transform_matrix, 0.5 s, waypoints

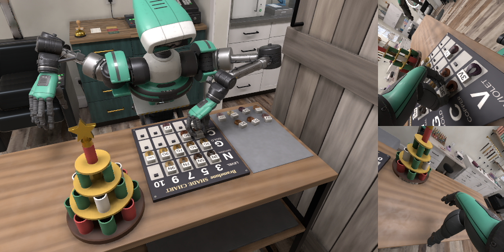R 367 -436 1023, 1 -1 -100, 92 -38 1, 96, tips 15 -12 123, 21 106 124, 4 106 125, -13 107 122, -28 104 102. L 459 34 895, 17 -1 -98, 1 100 -1, 27, tips 14 -24 124, 24 -65 125, 6 -66 126, -10 -43 56, -22 -42 51. Base. Camera 1183 -271 1503, -75 28 -60, 35 94 0
right matrix: 0.382 0.924 0.008 0.367 0.924 -0.382 -0.006 -0.436 -0.002 0.010 -1.000 1.023; gripper: 0.096; thumb: 0.015 -0.012 0.123; index: 0.021 0.106 0.124; middle: 0.004 0.106 0.125; ring: -0.013 0.107 0.122; little: -0.028 0.104 0.102
left matrix: -0.985 0.009 0.175 0.459 0.008 1.000 -0.008 0.034 -0.175 -0.006 -0.985 0.895; gripper: 0.027; thumb: 0.014 -0.024 0.124; index: 0.024 -0.065 0.125; middle: 0.006 -0.066 0.126; ring: -0.010 -0.043 0.056; little: -0.022 -0.042 0.051
base: 0.000 0.000 0.000

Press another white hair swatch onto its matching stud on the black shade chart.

right matrix: 0.383 0.924 0.005 0.368 0.924 -0.383 -0.005 -0.435 -0.002 0.007 -1.000 1.024
left matrix: -0.983 0.009 0.183 0.463 0.022 0.997 0.069 0.043 -0.182 0.072 -0.981 0.913; gripper: 0.037; thumb: 0.015 -0.021 0.124; index: 0.024 -0.073 0.125; middle: 0.007 -0.073 0.125; ring: -0.010 -0.041 0.063; little: -0.021 -0.039 0.057
